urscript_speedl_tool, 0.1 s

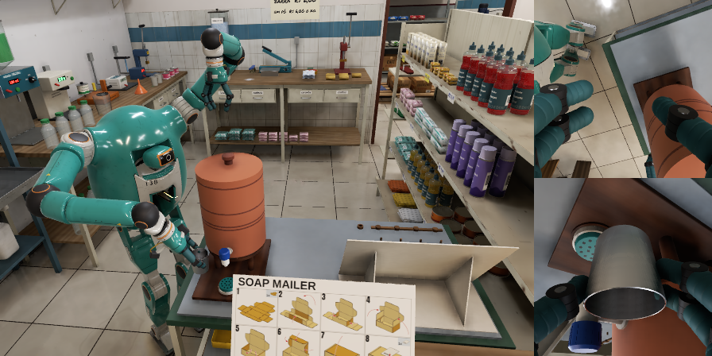R -239 719 841, 45 86 25, -47 0 88, 48, tips 0 -33 145, 12 32 146, -12 33 146. L -191 375 1276, 0 100 0, 87 0 -49, 46, tips 0 32 146, 12 -31 147, -12 -31 146. Base. Camera 1666, -2 47 88, 100 4 0

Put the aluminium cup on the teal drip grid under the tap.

speedl(in_tool([0.027, 0.032, 0.053, -0.15, -0.06, -0.16]), a=5) # right
rq_move(188) # right
set_thumb([0.000, 0.000, 0.000]) # right
set_index([0.000, 0.000, 0.000]) # right
set_middle([0.000, 0.000, 0.000]) # right
speedl(in_tool([0.000, 0.000, 0.000, 0.00, 0.00, 0.00]), a=5) # left
rq_move(162) # left
set_thumb([0.000, 0.000, 0.000]) # left
set_index([0.000, 0.000, 0.000]) # left
set_middle([0.000, 0.000, 0.000]) # left
set_base([0.000, 0.000, 0.00])
